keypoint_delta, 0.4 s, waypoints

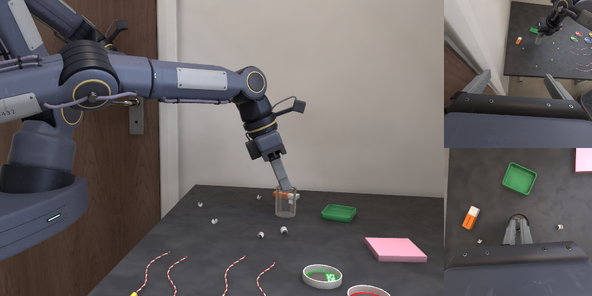R 134 223 853, 39 92 1, 2 0 -100, 8. L -200 29 1066, 75 64 -17, -21 -2 -98, 110. Camera 291, 0 17 99, 100 -1 0

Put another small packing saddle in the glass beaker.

R500501501500500515501500485 L499500500501499499501499499
